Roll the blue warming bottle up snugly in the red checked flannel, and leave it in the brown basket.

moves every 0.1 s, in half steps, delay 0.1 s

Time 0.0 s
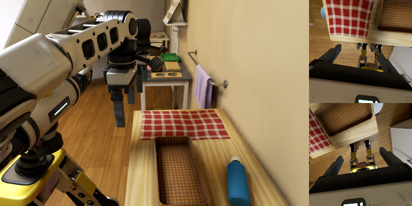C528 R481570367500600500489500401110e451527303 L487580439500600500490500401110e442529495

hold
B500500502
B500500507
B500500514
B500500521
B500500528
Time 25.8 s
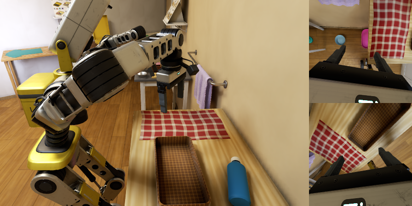C528 R515583406506600503443506418104e474534343 L499592511537593494484500401086e429564562

R503502497500502500500
R503502495501504498500
R503502495
R503502497500504500500
R505504497
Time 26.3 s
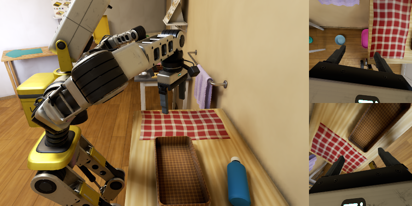C528 R516584405507600503441507419101e474535342 L499592511537593494484500401086e429564562

R505504497500502500500
R503502497500504500500 L500500500500500500497
R503502497500504500500 L500500500500500500497
R505502497
R505502497500504500500
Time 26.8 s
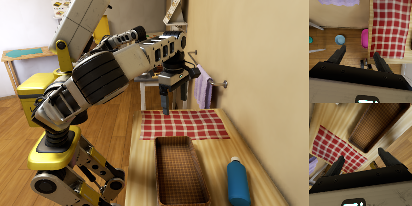C528 R517585404507600502439506421101e474535342 L499592511537593494484500401083e429564562

R503502495
R503502495501504498500
R503502497
R503502497500502500500
R505502497500504500500
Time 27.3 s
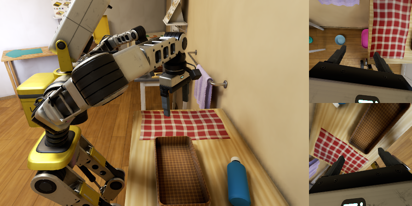C528 R518585403508600502436507423101e474536341 L499592511537593494484500401083e429564562

R505502497
R503502497500502500500
R503502497500504500500
R503504497500504500500
R503504497500504500500
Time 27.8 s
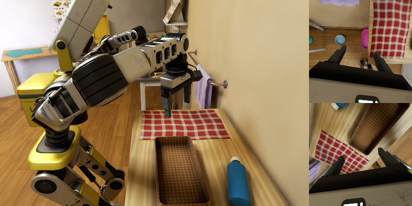C528 R519586402508600502434507426101e474536341 L499592511537593494484500401083e429564562

R503502497
R505502497500502500500
R505502497500504500500
hold
hold
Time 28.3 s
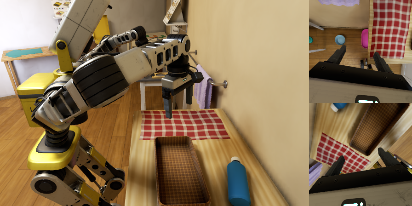C528 R520587401508600502431507428101e474536341 L499592511537593494484500401083e429564562

hold
R501502498 L500500500500500500497
R503502497500502500500
R503502495500504500500
R503502497501504498500
R505502497
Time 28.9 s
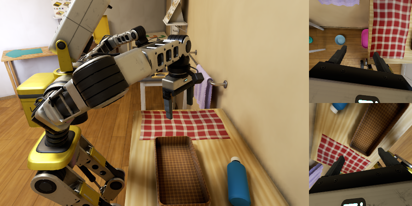C528 R521587400509600502430508429101e474537341 L499592511537593494484500401080e429564562

R505502497500504500500
R503504497
R503502497500502500500
R503502495502504501500
R505502495
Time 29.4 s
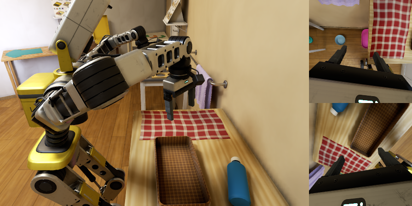C528 R522588399509600502428508431101e474537340 L499592511537593494484500401080e429564562

R505502497500502500500
R503502497501504498500
R503502497501504498500
R503502497500504500500
R505502497
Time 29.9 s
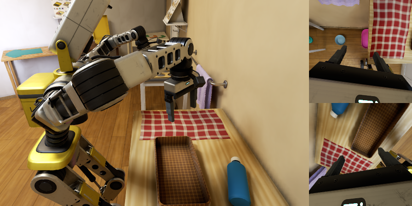C528 R523588398509600502425508434101e474537340 L499592511537593494484500401080e429564562

R505502497500502500497 L500500500500500500497
R503502497500504500497
R503502497
R505502497501504498500
R505502497
